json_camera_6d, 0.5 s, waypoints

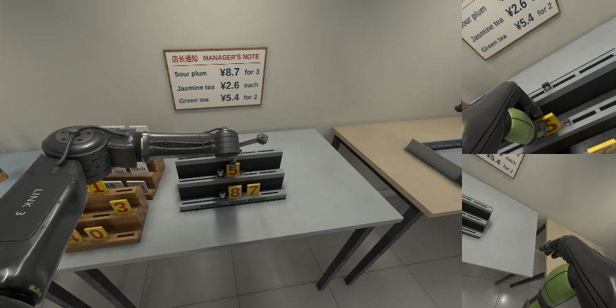R 391 -47 274, 0 80 61, 15 -60 79, 96, tips 15 -12 123, 21 106 124, 4 106 125, -13 107 122, -28 104 102. L 6 37 691, 13 69 71, 20 68 -70, 0, tips 15 -37 124, 16 -53 126, 6 -45 65, -10 -41 58, -22 -41 52. Base. Head 9 37. Camera 604, 0 -79 -61
{"right": {"position": [0.391, -0.047, 0.274], "rotation": [-0.989, -0.092, 0.119, 0.150, -0.599, 0.786], "gripper": 0.096, "thumb": [0.015, -0.012, 0.123], "index": [0.021, 0.106, 0.124], "middle": [0.004, 0.106, 0.125], "ring": [-0.013, 0.107, 0.122], "little": [-0.028, 0.104, 0.102]}, "left": {"position": [0.006, 0.037, 0.691], "rotation": [0.971, -0.232, 0.054, 0.202, 0.681, -0.704], "gripper": 0.000, "thumb": [0.015, -0.037, 0.124], "index": [0.016, -0.053, 0.126], "middle": [0.006, -0.045, 0.065], "ring": [-0.010, -0.041, 0.058], "little": [-0.022, -0.041, 0.052]}, "base": [0.000, 0.000, 0.000], "head": [0.150, 0.651]}

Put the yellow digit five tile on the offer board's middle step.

{"right": {"position": [0.391, -0.047, 0.274], "rotation": [-0.989, -0.091, 0.120, 0.151, -0.599, 0.786], "gripper": 0.096, "thumb": [0.015, -0.012, 0.123], "index": [0.021, 0.106, 0.124], "middle": [0.004, 0.106, 0.125], "ring": [-0.013, 0.107, 0.122], "little": [-0.028, 0.104, 0.102]}, "left": {"position": [0.004, 0.038, 0.690], "rotation": [0.971, -0.232, 0.054, 0.202, 0.681, -0.704], "gripper": 0.000, "thumb": [0.015, -0.036, 0.124], "index": [0.016, -0.054, 0.126], "middle": [0.006, -0.045, 0.065], "ring": [-0.010, -0.042, 0.058], "little": [-0.021, -0.041, 0.052]}, "base": [0.000, 0.000, 0.000], "head": [0.149, 0.651]}
